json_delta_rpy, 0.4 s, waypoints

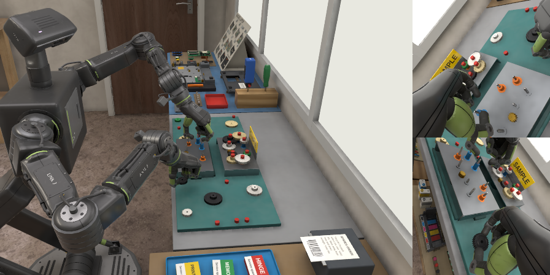R 435 -166 39, 0 1 -100, 74 67 1, 14, tips 18 27 106, 18 66 108, 7 45 63, -11 43 56, -22 42 51. L 495 9 85, 0 -1 -100, -90 45 -1, 15, tips 17 -26 106, 17 -68 107, 6 -43 74, -10 -40 65, -21 -39 60. Base. Camera 401 -1081 715, 10 87 -49, 99 -10 2

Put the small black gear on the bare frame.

{"right": {"position": {"x": 18.9, "y": 93.7, "z": 34.8}, "rotation": {"roll": -0.1, "pitch": 0.6, "yaw": 4.6}, "grip": 0.00, "thumb": {"thumb_x": 0.3, "thumb_y": 4.9, "thumb_z": -2.5}, "index": {"index_x": 1.2, "index_y": -6.4, "index_z": -2.8}, "middle": {"middle_x": 0.0, "middle_y": 0.1, "middle_z": 0.0}, "ring": {"ring_x": -0.2, "ring_y": 0.3, "ring_z": -0.1}, "little": {"little_x": 0.4, "little_y": 0.0, "little_z": -0.1}}, "left": {"position": {"x": -29.7, "y": 102.5, "z": -15.1}, "rotation": {"roll": 0.4, "pitch": 0.4, "yaw": 15.7}, "thumb": {"thumb_x": 0.0, "thumb_y": 0.2, "thumb_z": 0.0}, "index": {"index_x": 0.0, "index_y": -0.1, "index_z": -0.1}, "middle": {"middle_x": 0.5, "middle_y": -0.5, "middle_z": 0.1}, "ring": {"ring_x": 0.1, "ring_y": -0.2, "ring_z": 0.0}, "little": {"little_x": 0.2, "little_y": 0.0, "little_z": 0.1}}, "base": {"forward": 0.1, "left": 0.2, "turn_left": 0.0}}
